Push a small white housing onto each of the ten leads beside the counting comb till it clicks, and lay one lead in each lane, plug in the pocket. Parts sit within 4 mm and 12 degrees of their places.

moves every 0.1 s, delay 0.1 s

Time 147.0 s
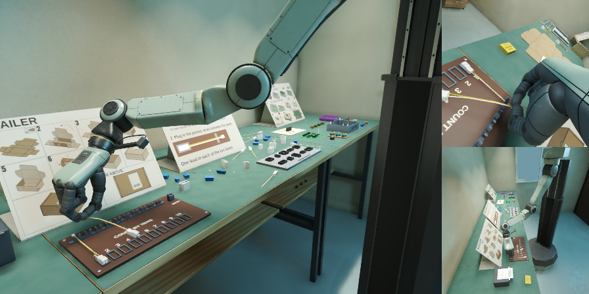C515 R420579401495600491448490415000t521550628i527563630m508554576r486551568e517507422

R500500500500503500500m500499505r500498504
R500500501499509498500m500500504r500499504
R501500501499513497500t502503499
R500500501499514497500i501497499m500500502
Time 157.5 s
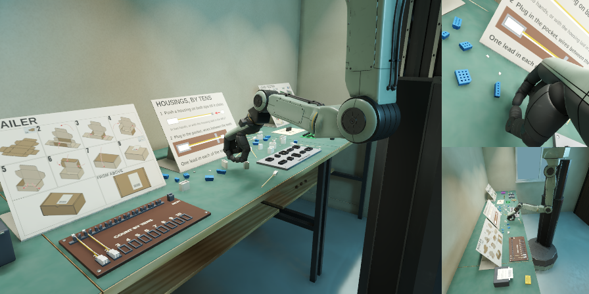C515 R514579500500600501433500574000t522546629i525566631m508553577r486550569e579525405

R505500491499473500500m500501499r500501498
R505500490499472500500
R505501489499470500500
R505500490500469500500
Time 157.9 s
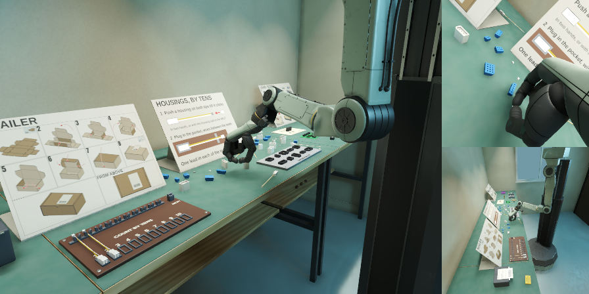C515 R516579495500600501408500540000t522546629i525566631m508554576r486551567e577525407

R505500490499469500500
R505501489499469500500
R506501489499469499500
R506501489499469499500
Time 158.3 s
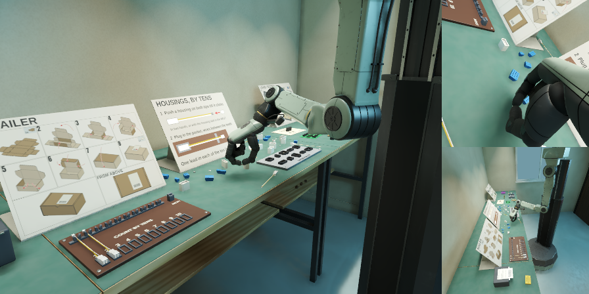C515 R518579491499600501400499499000t522546629i525566631m508554576r486551567e574525414

R505501489499469499500
R505504489499469499500
R505508489498470499500
R504513491498475499500
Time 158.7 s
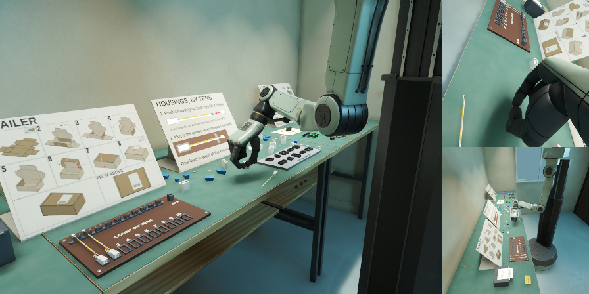C515 R520580485499600501415500448000t522546629i525566631m508554576r486551567e571525422

R502519495499486499500
R501518498
R501510499
hold
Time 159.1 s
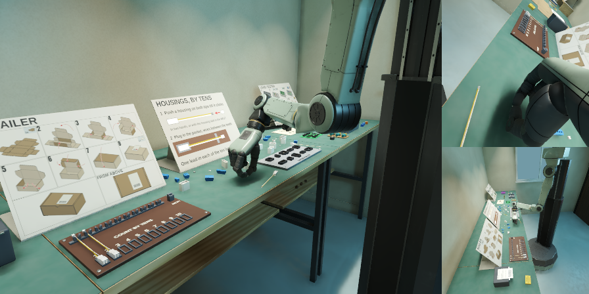C515 R521588483500600500426500433000t522546629i525566631m508554576r486551567e570524427

hold
R499507501
R499513501
R500509500
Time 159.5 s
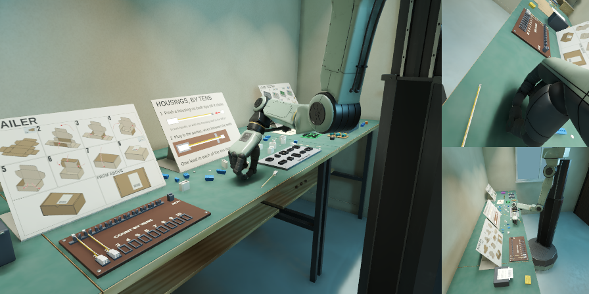C515 R521590483500600500425500433000t522546629i525566631m508554576r486551567e569524427

hold
hold
Rt501504498i501496498
Rt500501499i500499499
